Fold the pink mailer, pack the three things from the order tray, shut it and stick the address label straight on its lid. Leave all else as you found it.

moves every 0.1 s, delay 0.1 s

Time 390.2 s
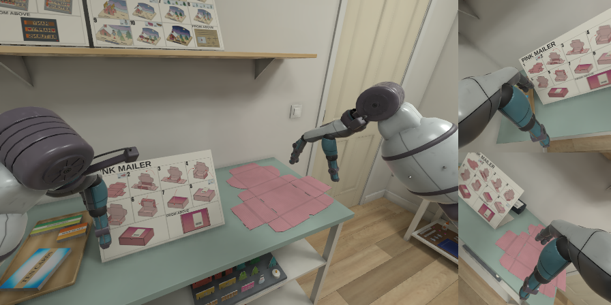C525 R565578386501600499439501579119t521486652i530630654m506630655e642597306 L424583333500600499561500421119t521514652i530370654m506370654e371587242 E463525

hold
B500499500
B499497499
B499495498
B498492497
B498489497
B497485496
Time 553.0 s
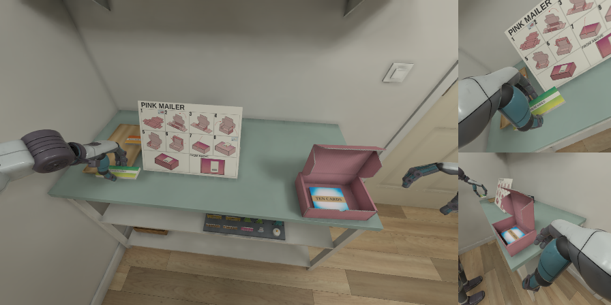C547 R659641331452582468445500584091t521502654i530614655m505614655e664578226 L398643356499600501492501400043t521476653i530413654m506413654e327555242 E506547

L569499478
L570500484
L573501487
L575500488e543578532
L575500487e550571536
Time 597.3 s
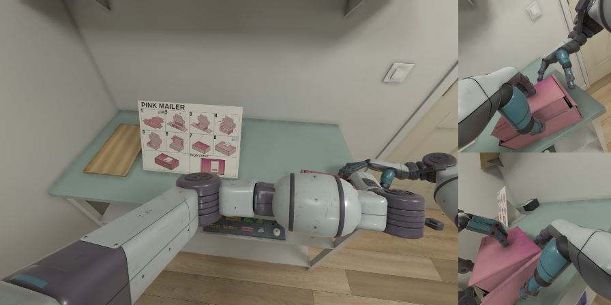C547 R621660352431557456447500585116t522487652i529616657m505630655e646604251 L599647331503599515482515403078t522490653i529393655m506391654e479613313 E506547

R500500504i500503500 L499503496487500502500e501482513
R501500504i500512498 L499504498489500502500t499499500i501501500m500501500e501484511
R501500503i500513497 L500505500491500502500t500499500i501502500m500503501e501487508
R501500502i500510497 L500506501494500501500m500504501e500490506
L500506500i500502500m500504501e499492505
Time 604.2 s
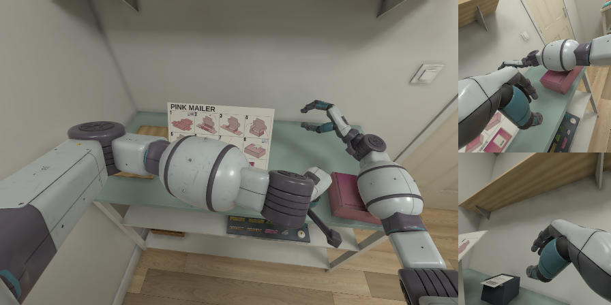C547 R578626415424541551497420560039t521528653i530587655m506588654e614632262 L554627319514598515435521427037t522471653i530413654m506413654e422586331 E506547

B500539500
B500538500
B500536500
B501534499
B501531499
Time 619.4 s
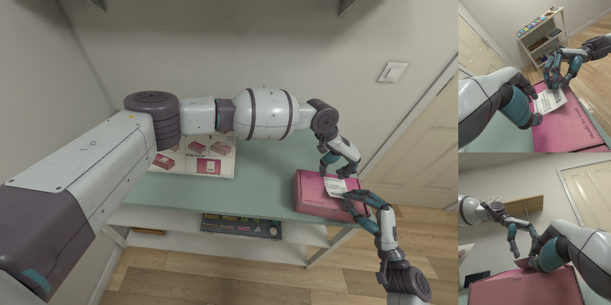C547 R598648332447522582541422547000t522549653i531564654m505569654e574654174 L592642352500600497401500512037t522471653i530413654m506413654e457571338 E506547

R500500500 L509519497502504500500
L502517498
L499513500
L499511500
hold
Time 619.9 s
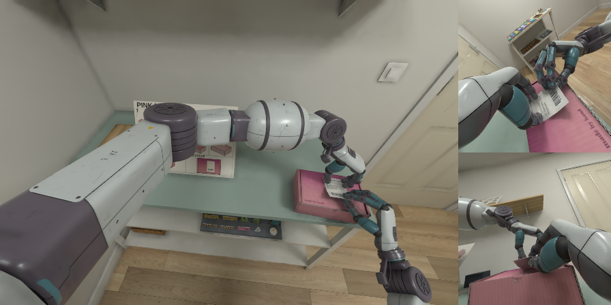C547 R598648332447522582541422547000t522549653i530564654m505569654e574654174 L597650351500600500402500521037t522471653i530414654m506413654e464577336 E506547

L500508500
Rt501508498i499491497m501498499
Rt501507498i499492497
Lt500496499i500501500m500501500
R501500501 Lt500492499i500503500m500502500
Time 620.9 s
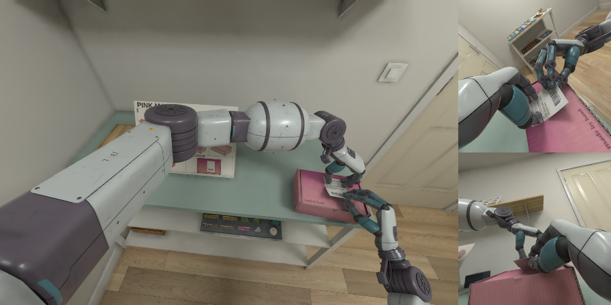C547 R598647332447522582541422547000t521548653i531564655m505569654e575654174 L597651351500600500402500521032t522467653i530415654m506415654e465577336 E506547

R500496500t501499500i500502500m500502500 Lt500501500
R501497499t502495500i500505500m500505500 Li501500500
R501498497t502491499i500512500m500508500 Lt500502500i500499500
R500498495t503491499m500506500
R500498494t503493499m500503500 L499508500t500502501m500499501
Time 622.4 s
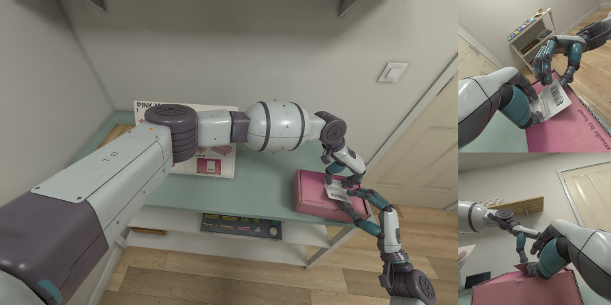C547 R598646330447522582541422547020t521537653i530577654m506578654e574653172 L597651350500600500402500521032t523467653i530415654m506415654e465577336 E506547

hold
Lt498503500
hold
R500500499
R500500498
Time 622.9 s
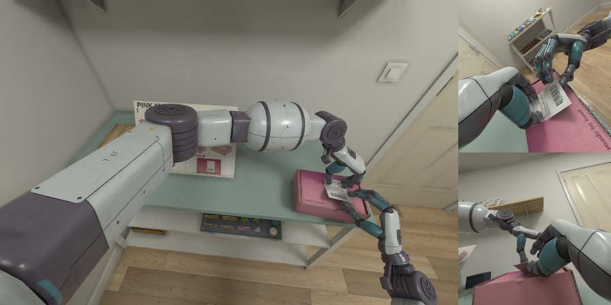C547 R598645329447522582541422547018t522539654i530577654m506578654e574653172 L597651351500600500402500521032t523468653i529415654m506415654e465577336 E506547

R500500495t502500499
R501500491e500496491
R501498487e499495487 Lt498502501
R504495479e499492481
R508492471t499500500e498490475 Lt498501500
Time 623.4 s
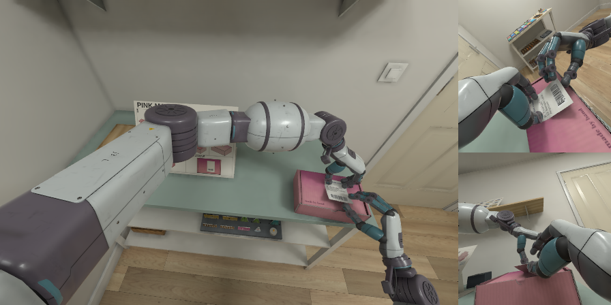C547 R598645326447522582541422547018t524539653i530577654m506578654e573652169 L597651351500600500402500521032t524468652i530415654m506415654e465577336 E506547

R515491470t497499500e502488475 L499504501
R523491475e507490481 L499495501t498502500
R528490480e512491488 L498491491
R530490481e513491489 L495492473t499502501i500499501
R530490479e507494493 L493500468
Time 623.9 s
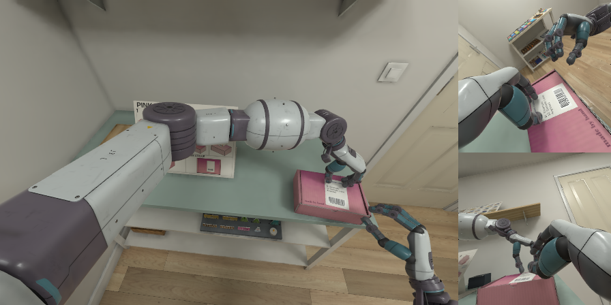C547 R607640312447522582541422547018t522538653i530577654m506578654e575646157 L597649349500600500402500521034t522469653i529414654m506414655e463576336 E506547

R524492482e499499498 L495505482
L499504496
R503500500
L500501501
hold
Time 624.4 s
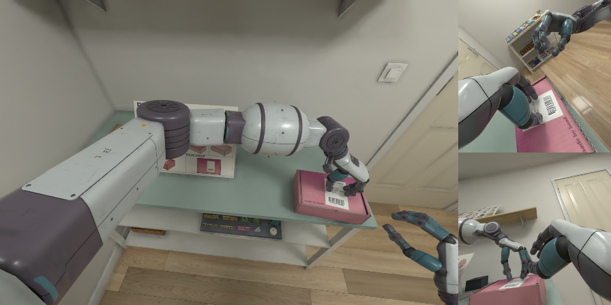C547 R616637306447522582541422547019t521538653i530577654m506578654e577645156 L595649342500600500402500521036t521470653i529413655m506414655e460576337 E506547

hold
R505498495 L499501498
R511496491 L499504498
R519493486 L500508499
R523492483 L500510499
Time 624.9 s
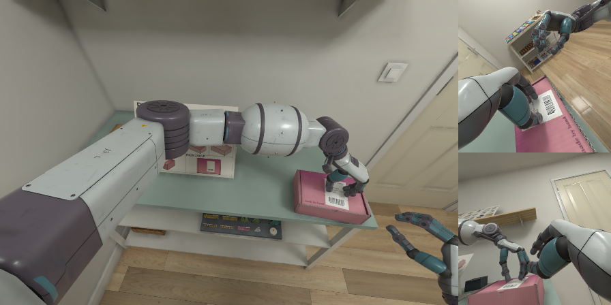C547 R618636304447522582541422547019t521538653i530577654m506578654e578645156 L595650341500600500402500521036t521470653i529413655m506414655e460576337 E506547

R518495488 L500508500
R507499495 L500506500
L500499500
L499491497i501499500
L496490484
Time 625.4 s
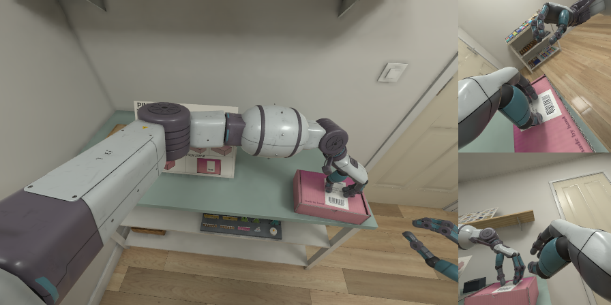C547 R625634300447522582541422547019t521538653i530577654m506578654e580643154 L595651341499600500402499521036t521471653i529414655m506414655e460577336 E506547

L494495471e490494503
R500500499 L494505476e493499501
L498509491e498503499
L500512500e500506498
L501512501
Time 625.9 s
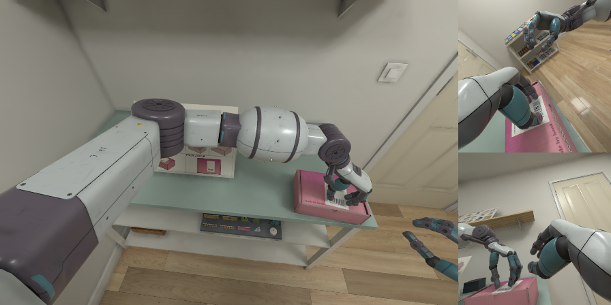C547 R625634300447522582541422547019t521538653i530577654m506578654e580643154 L593650333500600500402500520037t521470653i530413655m506414655e457575337 E506547

L500508500
Li499500500
Lm500499500
hold
hold
Lt501499500
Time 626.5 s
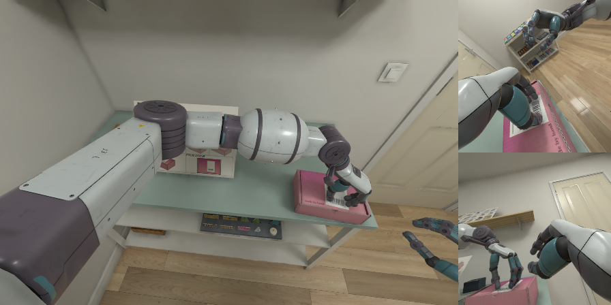C547 R625634300447522582541422547019t521538653i530577654m506578654e580643154 L593651333499600500402499521037t521471653i529413655m506414654e458576337 E506547

hold
hold
R501500502 Lt502499500i501500500
Re502499499
Lm500499501
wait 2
Rt500496500i500504500m500504500 L499498500t502503500i500496500m500494501
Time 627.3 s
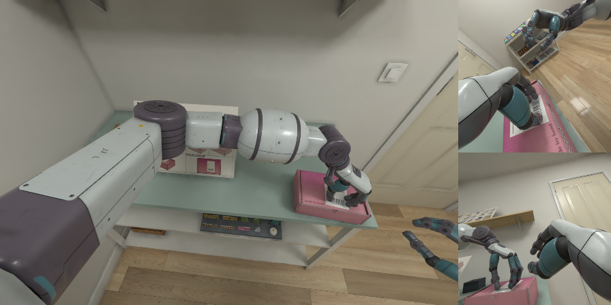C547 R625634300447522582541422547019t521538653i530577654m506578654e581643154 L593651333499600500402499521037t521471653i530413655m506414654e458576337 E506547

Rt500492500i500508500m500508500 L497487500t502507500i500492500m500490501
Rt500490500i500511500m500510500 L490474501500496499500t500511500i500489500m500486500
Rt500489500i500511500m500511500 L479466501500492499500t499511500i500489500e473476508
R499500499t500489500i500511500m500511500 L466463501500488500500t499511500i500490500m500492499
Rt500488500i500511500m500511500 L458462501500485500500t499511500i500490500m500492500
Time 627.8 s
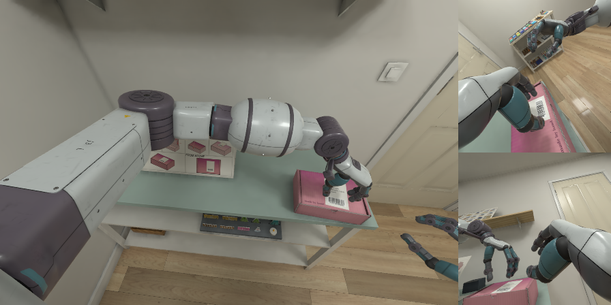C547 R625633300447522582541422547043t521526653i530590654m506590654e581643154 L587640333500600501401500513063t522483653i530400655m506399655e451570339 E506547

Rt500488500i500511500m500511500 L456461502499483500500t500509500i500492500m500492500
Rt500489500i500511500m500511500 L459464502499484500500t500506500
Rt500489500i500510500m500510500 L474477501499490501500e473483500
Rm500507500 L490492500
hold
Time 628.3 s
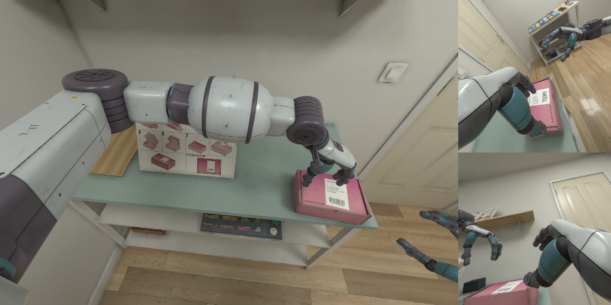C547 R625633300447522582540422547078t521509653i530607655m506607654e581643154 L569624333501600500401501489082t521494653i530391655m506391655e430559340 E506547

hold
L501501500500500500500
hold
R499500499
R499500499 L500500500
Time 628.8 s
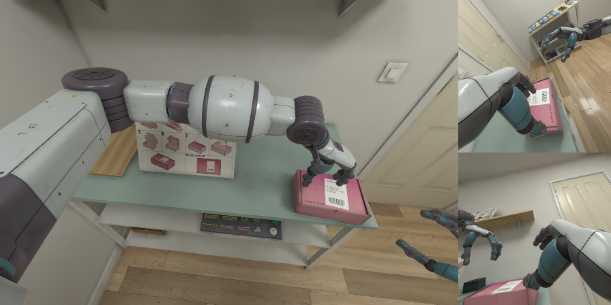C547 R625634300447522582541422547082t521507653i530609654m506610654e581643154 L569624333500600500401500489082t521494653i530391655m506390655e430559340 E506547

R499500499
hold
hold
hold
hold
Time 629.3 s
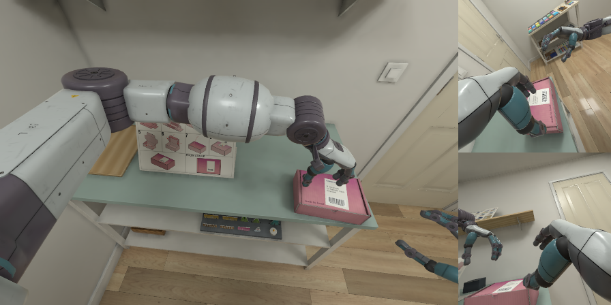C547 R625634299447522582541422547082t521507653i530609654m506610654e580643153 L569624333500600500401500489082t521494653i530391655m506390655e430559340 E506547

hold
hold
hold
hold
hold
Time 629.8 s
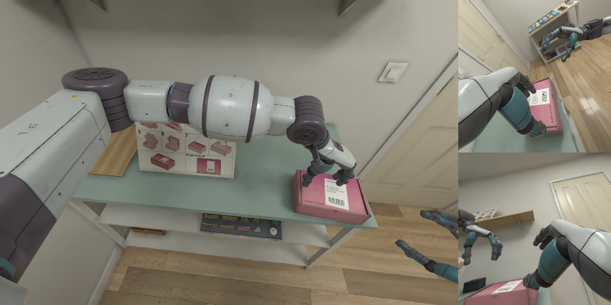C547 R625634299447522582541422547082t521506653i530609654m506610654e580643153 L569624333500600500401500489082t521494653i530391655m506390655e430559340 E506547

done
